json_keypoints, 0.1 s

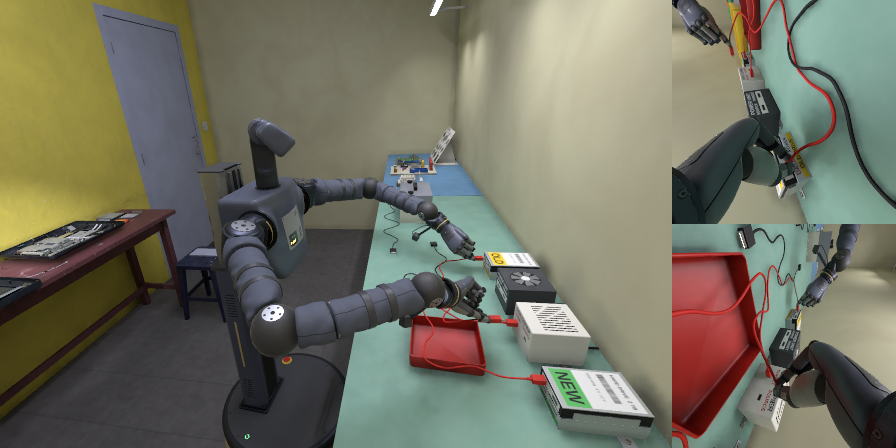R 678 -206 103, 78 6 -62, -8 100 0, 0, tips 15 38 126, 16 52 126, 6 44 67, -10 42 59, -21 41 54. L 697 210 48, 76 19 -63, -18 98 8, 0, tips 15 -36 125, 17 -52 126, 6 -43 68, -10 -42 60, -21 -40 54. Base. Camera 537 -931 627, -26 89 -37, 96 26 -6
{"right": {"points": [584.0, -213.8, 177.4, 678.7, -216.1, 103.0, 677.0, -196.1, 102.9], "thumb": [14.9, 37.6, 125.6], "index": [16.4, 52.4, 125.9], "middle": [6.5, 44.0, 66.9], "ring": [-9.6, 41.9, 59.5], "little": [-21.2, 40.6, 53.9]}, "left": {"points": [606.4, 187.4, 123.0, 695.5, 219.4, 48.7, 699.0, 199.8, 47.2], "thumb": [15.1, -36.2, 125.2], "index": [16.5, -51.9, 125.7], "middle": [6.2, -43.5, 67.6], "ring": [-9.9, -41.7, 59.6], "little": [-21.2, -39.9, 54.2]}, "base": [0.0, 0.0, 0.000]}

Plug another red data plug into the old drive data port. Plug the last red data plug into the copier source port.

{"right": {"points": [584.0, -214.0, 177.5, 678.7, -216.6, 103.1, 677.0, -196.2, 103.0], "thumb": [15.8, 47.1, 122.9], "index": [17.6, 44.6, 123.5], "middle": [6.5, 43.9, 67.0], "ring": [-9.7, 41.9, 59.4], "little": [-20.9, 40.6, 54.0]}, "left": {"points": [604.8, 187.9, 122.0, 695.0, 219.5, 48.9, 698.1, 199.8, 46.8], "thumb": [15.4, -45.2, 122.6], "index": [17.3, -45.7, 123.6], "ring": [-10.0, -42.1, 58.8], "little": [-20.8, -39.9, 54.3]}}
